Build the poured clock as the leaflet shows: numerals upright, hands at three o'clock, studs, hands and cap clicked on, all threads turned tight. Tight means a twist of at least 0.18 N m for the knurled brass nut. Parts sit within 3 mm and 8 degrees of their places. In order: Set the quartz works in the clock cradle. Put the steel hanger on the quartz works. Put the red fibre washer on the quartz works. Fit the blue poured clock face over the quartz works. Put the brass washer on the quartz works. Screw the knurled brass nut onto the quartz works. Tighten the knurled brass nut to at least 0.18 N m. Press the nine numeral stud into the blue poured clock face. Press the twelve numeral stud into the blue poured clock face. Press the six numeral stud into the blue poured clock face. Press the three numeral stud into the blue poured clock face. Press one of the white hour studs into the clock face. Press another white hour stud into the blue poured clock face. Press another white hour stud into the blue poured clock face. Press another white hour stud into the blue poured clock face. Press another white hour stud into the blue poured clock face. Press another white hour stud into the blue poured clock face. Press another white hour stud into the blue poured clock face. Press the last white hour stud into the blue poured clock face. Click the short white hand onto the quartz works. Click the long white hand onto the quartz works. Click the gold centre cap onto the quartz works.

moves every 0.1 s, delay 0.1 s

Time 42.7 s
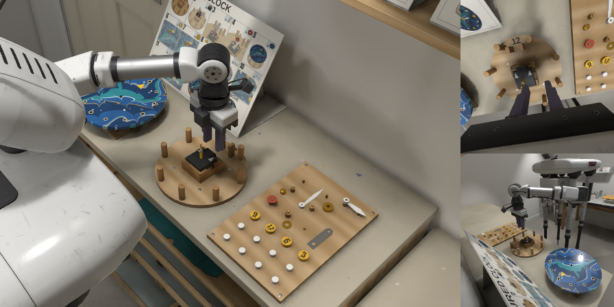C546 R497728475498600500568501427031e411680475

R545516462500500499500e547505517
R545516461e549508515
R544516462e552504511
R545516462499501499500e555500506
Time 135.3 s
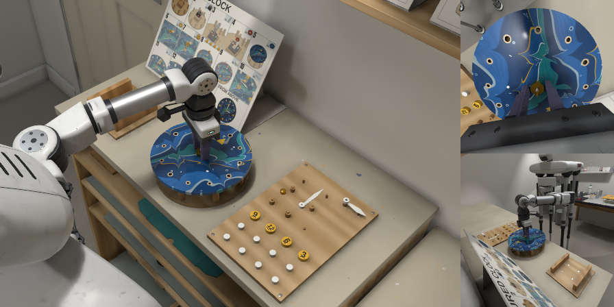C546 R485741485499600499436500577032e411692436

R500500500501445500500
R500500500500445500500
R500500500500445500500
R500500500500445500500
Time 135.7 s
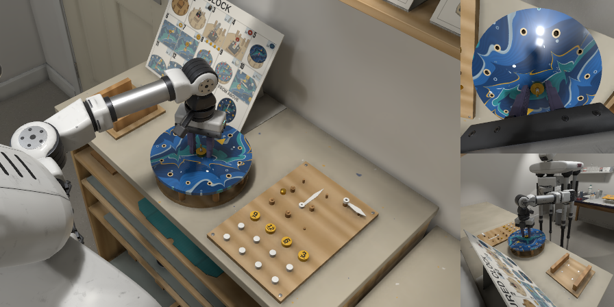C546 R485741485499600500400499506032e411689436

R500500500500445500500e499495498
R500500500500445500500
R500500500501445500500
R500499500501446500500
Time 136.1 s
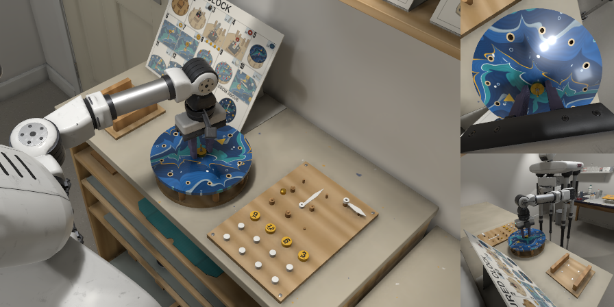C546 R485741485499600499427499432032e411686435

R499500500500446500500
R500500500500445499500
R500500500500448500500e500494498
R500499500500468500500
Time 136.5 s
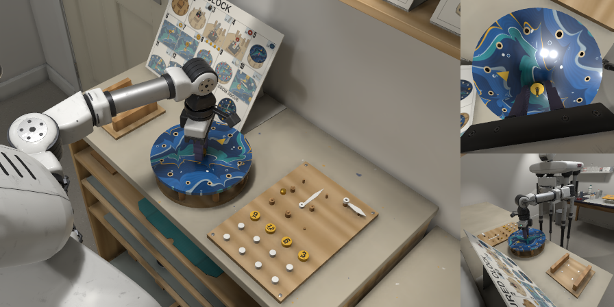C546 R485741485499600500499500400032e411682434

R500500500500488500500
hold
R500500500500500500481
hold
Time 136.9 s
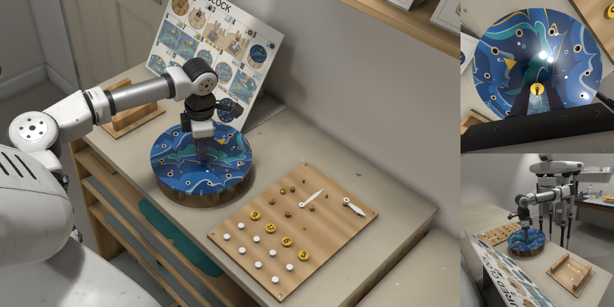C546 R485741485499600500518500402032e411682434

hold
hold
hold
hold
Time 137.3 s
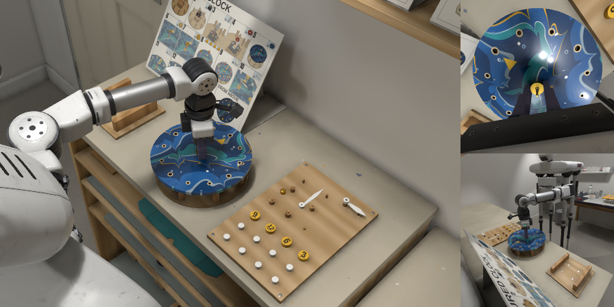C546 R485741485499600500518500402024e411682434

R500500500500504500500
R500500500500523500500
R500500500500543500500
R500500500500553500500
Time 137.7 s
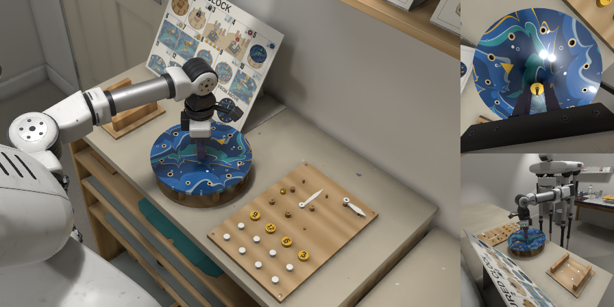C546 R485741485499600500476500403024e411684434

R500500500500555500500
R500501500500555500500
R500501500500554500500
R500501500500555500500
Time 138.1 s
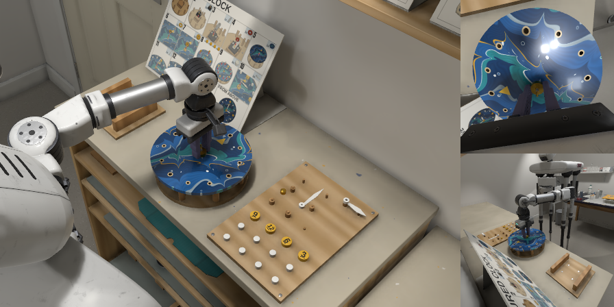C546 R485741485499600500418500442023e411687435

R500501500500555501500
R500501499500555501500e500510502
R500501499500555500500
R500501500499555500500
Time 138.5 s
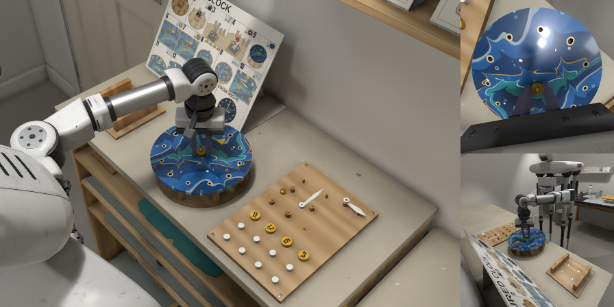C546 R485741485499600500402499520023e410691436

R500501500499555501500
R500501500500555501500
R500501500500555500500
R500501500500555500500
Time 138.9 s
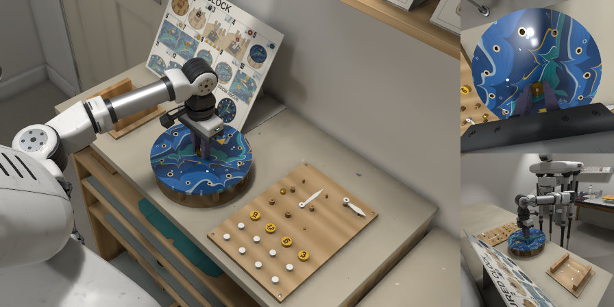C546 R485741485499600500447500585023e411693436

R500501500500555500500
R500501499500555500500
R500501499500555500500
R500501500500555501500
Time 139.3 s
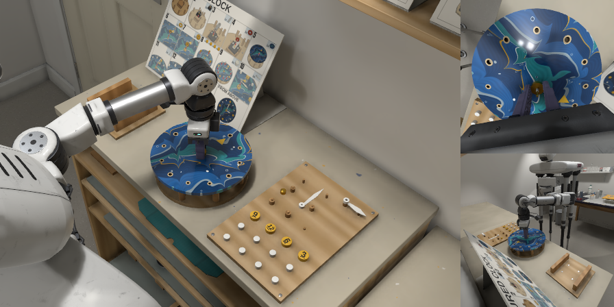C546 R485741485500600500525500597023e410695436

R500501500500555501500
R500501500500554500500
R500501499499555500500e500508501
R500501499500555501500
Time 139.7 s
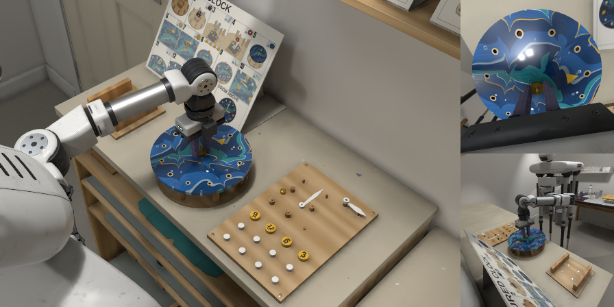C546 R485741485499600500588500548023e411697437

R500501499500555501500
R500501500499555500500
R500501500499555500500
R500501500500555501500
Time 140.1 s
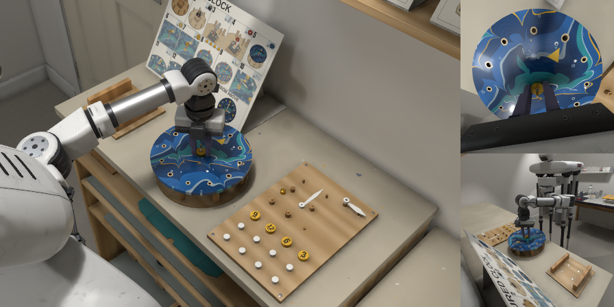C546 R485741485500600500595500470023e411699437

R500501500500551501500
R500501500500532500500
R500501500500512500500
hold
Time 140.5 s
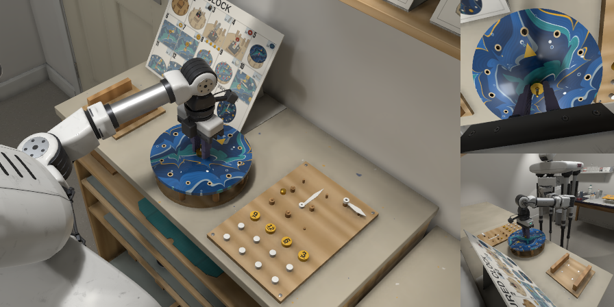C546 R485741485500600500570500428023e411699437

hold
R500501500500500500510
R500501500500500500509
hold
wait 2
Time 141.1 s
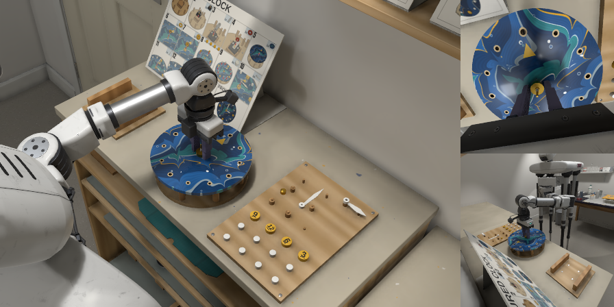C546 R485741485499600500569500428033e411699437

hold
R500499500500496500500
R500500500500478500500
R500500500500459500500
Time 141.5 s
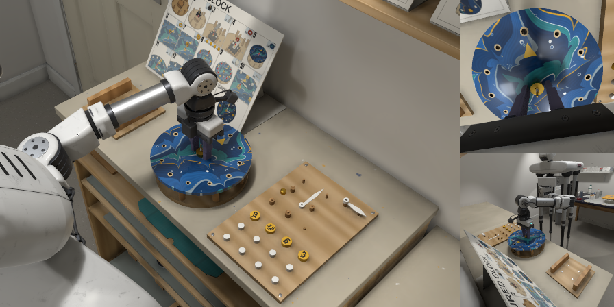C546 R485741485499600500583500445032e411699437

R500500500500450500500e500500500
R500499500500449500500
R500500500500449500500
R500500500500448500500
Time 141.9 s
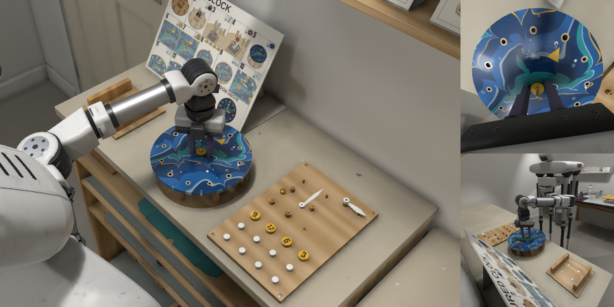C546 R485741485499600500600501508032e411698437

R500500500500448500500
R500500500500448500500
R500500500500448500500
R500500500500448500500
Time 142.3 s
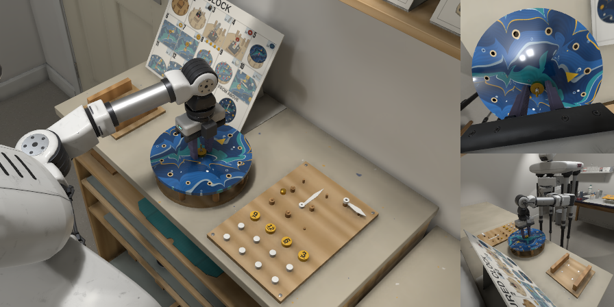C546 R485741485499600500559501581032e411696437

R500500500501448500500
R500500500501448500500e498500499
R500500500500448499500
R500500500500448499500
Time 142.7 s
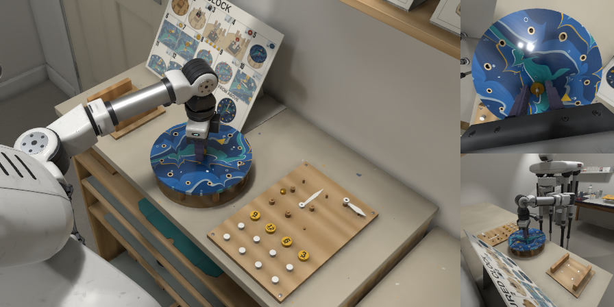C546 R485741485499600500495500600032e411695437

R500500500500448500500
R500500500500448500500
R500500500500448500500
R500500500500448500500
